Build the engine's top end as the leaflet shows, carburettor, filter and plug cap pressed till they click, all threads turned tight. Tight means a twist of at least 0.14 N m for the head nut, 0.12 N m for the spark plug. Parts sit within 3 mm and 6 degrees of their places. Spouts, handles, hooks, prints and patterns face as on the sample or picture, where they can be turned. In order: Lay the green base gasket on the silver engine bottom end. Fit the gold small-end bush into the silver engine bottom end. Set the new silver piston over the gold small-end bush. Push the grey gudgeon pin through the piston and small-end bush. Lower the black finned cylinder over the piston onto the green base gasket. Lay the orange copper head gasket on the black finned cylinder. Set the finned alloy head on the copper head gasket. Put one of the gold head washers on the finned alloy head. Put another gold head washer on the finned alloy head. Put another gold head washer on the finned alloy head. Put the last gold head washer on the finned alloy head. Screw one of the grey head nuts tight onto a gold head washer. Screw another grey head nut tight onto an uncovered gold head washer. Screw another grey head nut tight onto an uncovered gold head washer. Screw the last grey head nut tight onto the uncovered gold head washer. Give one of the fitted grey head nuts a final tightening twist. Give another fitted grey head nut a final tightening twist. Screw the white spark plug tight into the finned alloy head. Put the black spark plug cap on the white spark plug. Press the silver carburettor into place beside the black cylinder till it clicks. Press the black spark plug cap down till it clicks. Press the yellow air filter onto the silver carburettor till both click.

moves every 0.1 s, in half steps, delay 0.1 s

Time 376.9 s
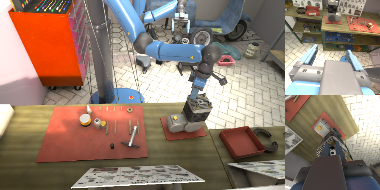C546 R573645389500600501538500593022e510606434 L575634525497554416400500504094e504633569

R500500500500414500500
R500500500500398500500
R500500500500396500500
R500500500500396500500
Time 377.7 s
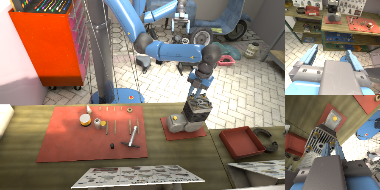C546 R573645389499600500413499550021e510606434 L575634525497554416400500504094e504633569

R498500500500396500500
R498498500500396500500
R500498500500396500500
R500500500500394500500
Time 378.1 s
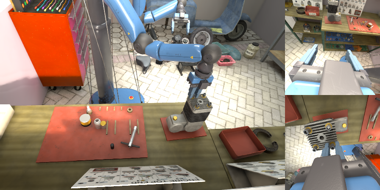C546 R572645389500600500404500472021e510607434 L575634525497554416400500504094e504633569

R500500500500394500500
R500500500500396500500
R500500500500396500500
R500500502500396500500
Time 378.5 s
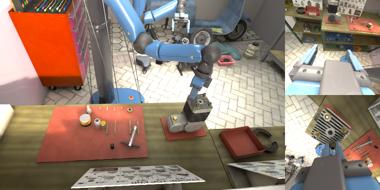C546 R573645389500600500454500411021e510607434 L575634525497554416400500504094e504633569

R498498502500396500500
R498498500500396500500
R500500500500396500500
R500500500498396500500
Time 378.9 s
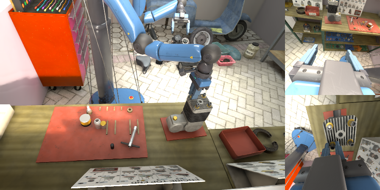C546 R572645389500600500532500405021e510607434 L575634525497554416400500504094e504633569

R500500500498396500500
R500500500500396500500
R500498500500396500500
R500498500500396500500
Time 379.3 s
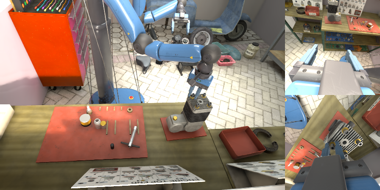C546 R573645389500600500590500457021e510607434 L575634525497554416400500504094e504633569

R500500502500402500500
R500500502500440500500
R500500500500480500500
hold
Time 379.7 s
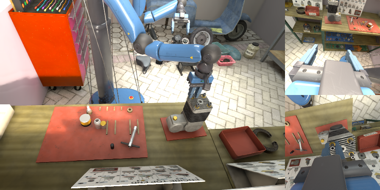C546 R573645389500600501599500513021e510607434 L575634525497554416400500504094e504633569

R498498500500500500479
hold
R500500500
hold
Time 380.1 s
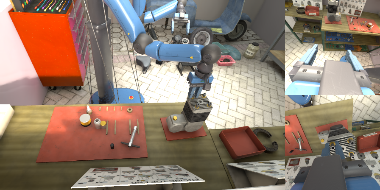C546 R572645389500600501599500513014e510607434 L575634525497554416400500504094e504633569

hold
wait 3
R500500500500546500500
R500500500500590500500
R500500500500604500500
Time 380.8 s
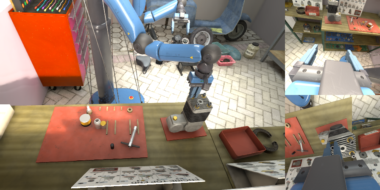C546 R572645389500600500600500499012e510607434 L575634525497554416400500504094e504633569

R500500500500606500500
R500500500500606500500
R500500500500606500500
R500500500500606500500
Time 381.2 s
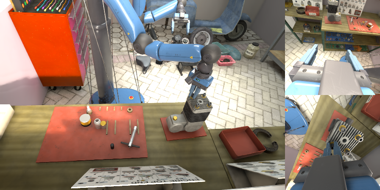C546 R572645389500600500568500427012e510607434 L575634525497554416400500504094e504633569

R500500500500606500500
R500500500500606500500
R500500500500604500500
R500498500500606500500
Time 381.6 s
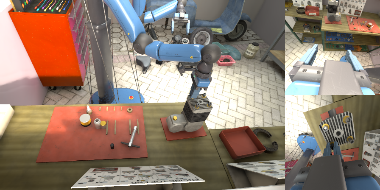C546 R572645389500600500493500400012e510607434 L575634525497554416400500504094e504633569

R500498500500606500500
R500498500500606500500
R500498500500606500500
R500498500500606500500
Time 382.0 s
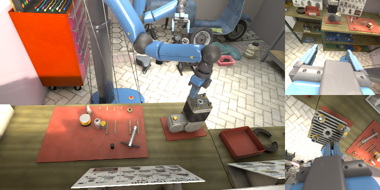C546 R572645389500600500423499436012e510607434 L575634525497554416400500504094e504633569

R500498500500606500500
R500498500500606500500
R500498500500604500500
R500498500500604498500
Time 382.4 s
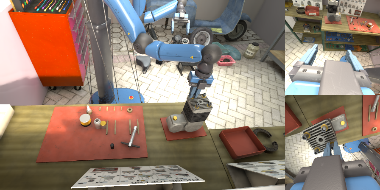C546 R572645389499600500401499513012e510606434 L575634525497554416400500504094e504633569

R500498500500606498500
R500498500500606500500
R500498500500606500500
R500498500500606500500
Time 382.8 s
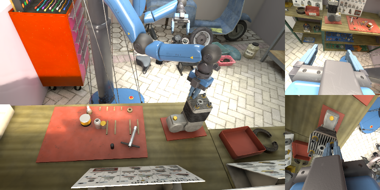C546 R572645389499600500441500581012e510606434 L575634525497554416400500504094e504633569

R500498500500606500500
R500498500500606500500
R500498500500598500510
R500498500500560500509
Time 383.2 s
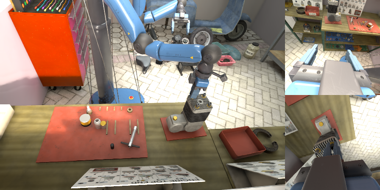C546 R572645389500600500518500598012e510606434 L575634525497554416400500504094e504633569

R500498500500520500500
hold
R500500502500492500500
R500500500500456500500
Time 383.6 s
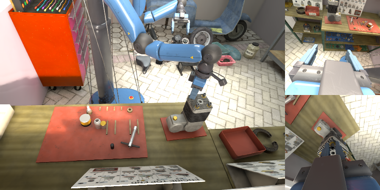C546 R573645389500600500544500590021e510606434 L575634525497554416400500504094e504633569

R498500500500416500500
R498500500500398500500
R500500500500396500500
R500498500500396500500
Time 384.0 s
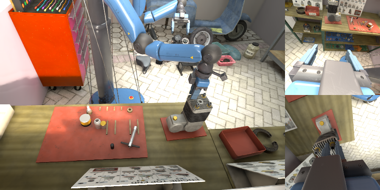C546 R572645389500600500491500600021e510606434 L575634525497554416400500504094e504633569

R500498500500396500500
R500500502500396500500
R500500502500394500500
R500500500500396500500
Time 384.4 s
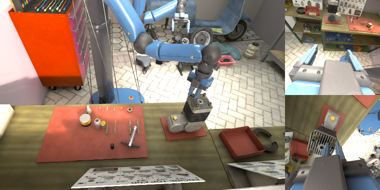C546 R573645389500600500422500563021e510606434 L575634525497554416400500504094e504633569

R498500500500396500500
R498498500500396500500
R500498500500396500500
R500500500500396500500
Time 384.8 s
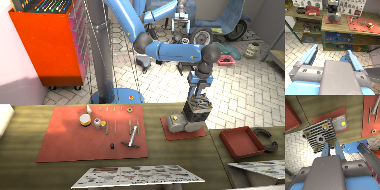C546 R572645389500600500401500488021e510607434 L575634525497554416400500504094e504633569

R500500500500396500500
R500500500500396500500
R500500500500394500500
R500498500500394500500
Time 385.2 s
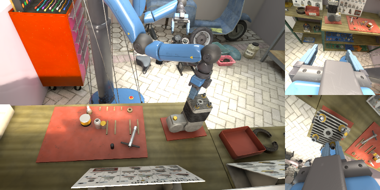C546 R573645389500600500440500420021e510607434 L575634525497554416400500504094e504633569

R500498500498396500500
R500500500498396500500
R500500502500396500500
R500498500500396502500
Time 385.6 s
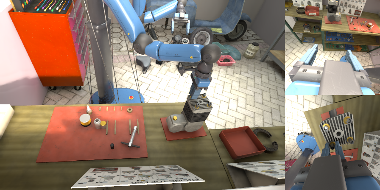C546 R573645389501600500517500401021e510607434 L575634525497554416400500504094e504633569

R498500500500396500500
R500500500500396500500
R500500500500396500500
R500498500500394500500
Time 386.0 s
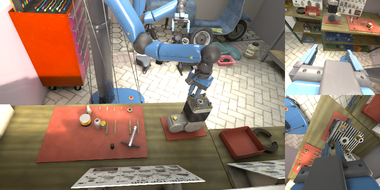C546 R573645389500600500582500443021e510607434 L575634525497554416400500504094e504633569

R498498500498402500500
R500500500498440500500
R500500502
hold
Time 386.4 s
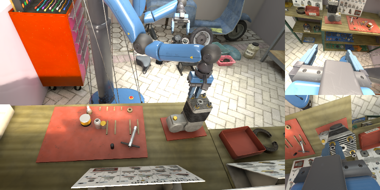C546 R573645389500600500600500506021e510607434 L575634525497554416400500504094e504633569

R500500500500500500479
R500500500
hold
hold
hold
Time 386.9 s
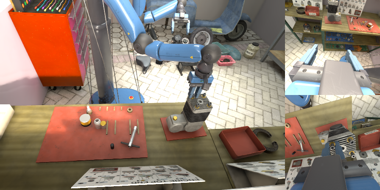C546 R573645389500600500600500507020e510607434 L575634525497554416400500504094e504633569

hold
hold
hold
R500500500500546500500
R500500500500590498500
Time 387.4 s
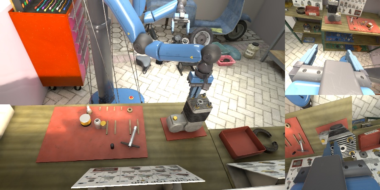C546 R572645389500600500600500502012e510607434 L575634525497554416400500504094e504633569

R500500500500602498500
R500500500500604500500
R500498500500604500500
R500498500500604498500
